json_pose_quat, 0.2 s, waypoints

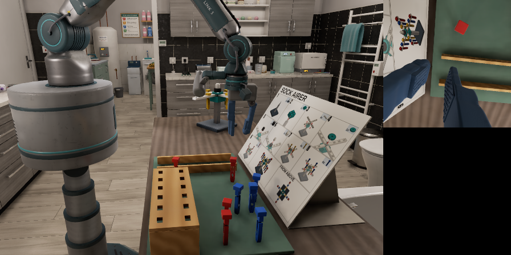R 456 -422 146, -1 0 -100, -85 52 1, 27. Base. Camera -20 -1060 413, 43 85 -31, 89 -46 -1
{"arm": {"position": [0.456, -0.422, 0.146], "rotation": [0.002, 0.488, -0.873, -0.002], "gripper": 0.027}, "base": [0.000, 0.000, 0.000]}

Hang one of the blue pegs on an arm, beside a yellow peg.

{"arm": {"position": [0.420, -0.527, 0.125], "rotation": [0.000, 0.401, -0.916, 0.001]}, "base": [0.001, 0.000, -0.001]}
